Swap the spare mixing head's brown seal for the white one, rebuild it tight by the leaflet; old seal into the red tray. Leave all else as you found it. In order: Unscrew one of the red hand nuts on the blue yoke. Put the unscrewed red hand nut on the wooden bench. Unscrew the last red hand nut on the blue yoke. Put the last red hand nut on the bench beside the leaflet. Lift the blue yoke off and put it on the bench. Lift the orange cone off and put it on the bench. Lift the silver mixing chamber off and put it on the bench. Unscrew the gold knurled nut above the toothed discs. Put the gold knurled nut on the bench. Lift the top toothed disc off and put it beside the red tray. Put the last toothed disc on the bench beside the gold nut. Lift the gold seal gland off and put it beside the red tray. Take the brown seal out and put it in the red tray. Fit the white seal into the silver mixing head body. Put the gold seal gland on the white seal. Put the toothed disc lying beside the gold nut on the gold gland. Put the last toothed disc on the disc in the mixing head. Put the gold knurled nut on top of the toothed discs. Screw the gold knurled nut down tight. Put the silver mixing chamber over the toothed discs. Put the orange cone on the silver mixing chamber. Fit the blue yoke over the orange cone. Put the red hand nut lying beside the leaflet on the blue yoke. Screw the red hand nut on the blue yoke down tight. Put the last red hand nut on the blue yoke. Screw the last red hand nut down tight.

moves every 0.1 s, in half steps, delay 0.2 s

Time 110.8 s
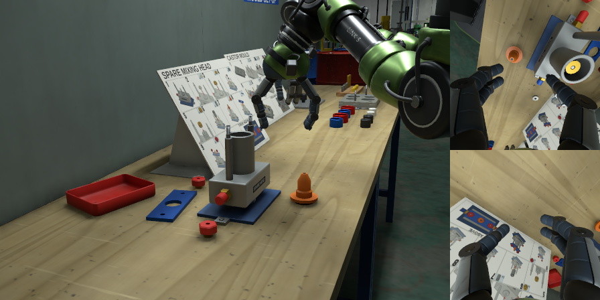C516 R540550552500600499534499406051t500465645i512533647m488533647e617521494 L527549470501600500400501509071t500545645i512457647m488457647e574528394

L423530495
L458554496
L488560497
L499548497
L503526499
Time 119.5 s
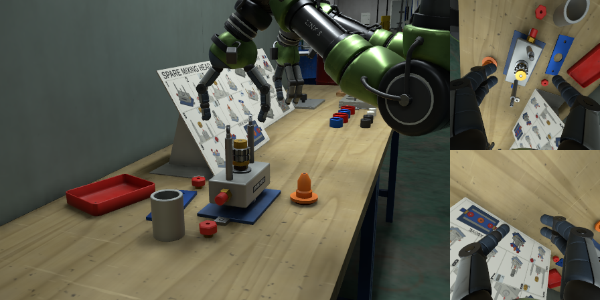C516 R540550552500600499534499406051t500465645i512533647m488533647e617521494 L506544463500600500401500515092t500555645i512446647m488446647e569527399

L542564533501506498500
L519566511
L506556501
L503536499
L501518498
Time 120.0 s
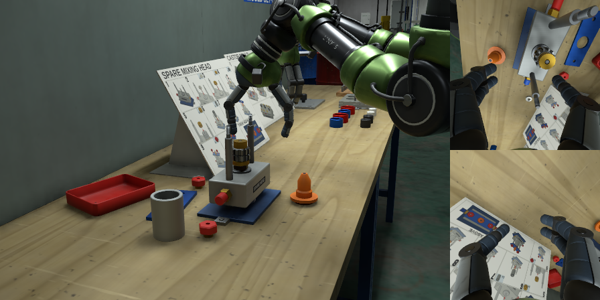C516 R540550552500600499534499406051t500465645i512533647m488533647e617521494 L516555473500600500402500520092t500555645i512446647m488446647e572527398

hold
hold
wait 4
L509498495
L512498493
L513498486
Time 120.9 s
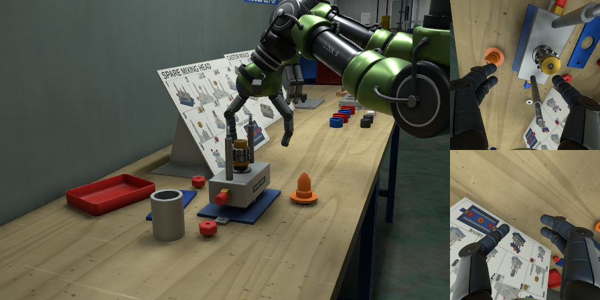C516 R540550552500600499534499406051t500465645i512533647m488533647e617521494 L516559473500600500402500520092t500555645i512446647m488446647e573528396

L507498481
L494498471
L485500462
L486500454
L499500449
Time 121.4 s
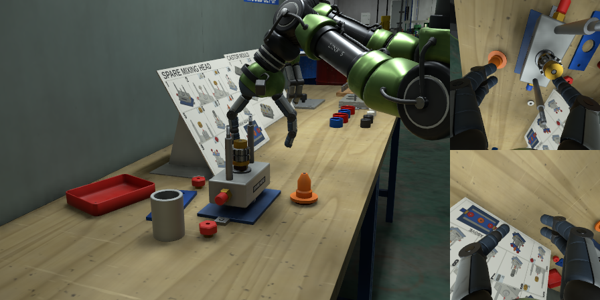C516 R540550552500600499534499406051t500465645i512533647m488533647e617521494 L517558470500600501402500521093t500556645i512446647m488446647e574528393

L519500454t500496501
L533498467t500495501
L543498489t500494501
L543498511t500493501
L536500532t500493501
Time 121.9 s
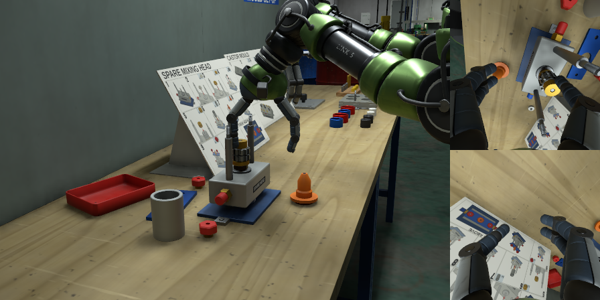C516 R540550552500600500534499406051t500465645i512533647m488533647e617521494 L519558461500600501402500520096t500559645i512446647m488446647e578527387

L525498547
L505500555
L486500549
L470498532500502500500t500505500
L460498510t500507500
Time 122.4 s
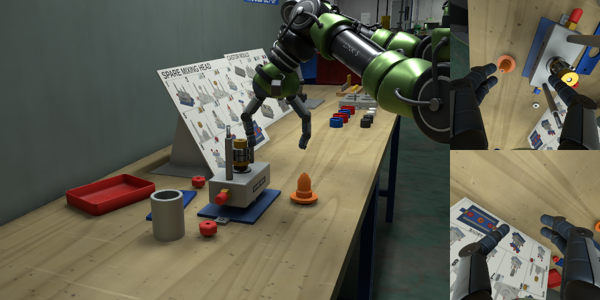C516 R541550552500600499534499406051t500465645i512533647m488533647e617521494 L524558467500600500402500519085t500548646i512446647m488446647e577527388

L461498484t500507499
L467498467t500508499
L481498451t500508499
L497500446
L517500453t500499500
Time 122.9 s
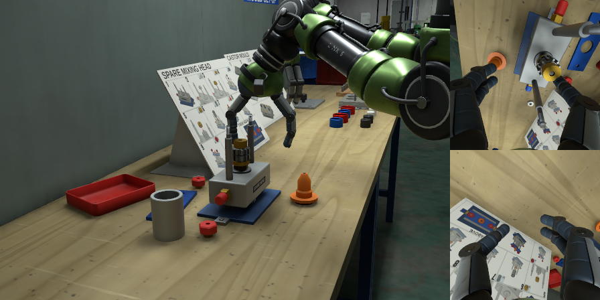C516 R541550553500600499534499406051t500465645i512533647m488533647e617521494 L516558468500600500402500521095t500558645i512446647m488446647e575528393

L532498469t500497500
L541498493t500496500
L541498512t500495500
L534500531
L523498546t500495501
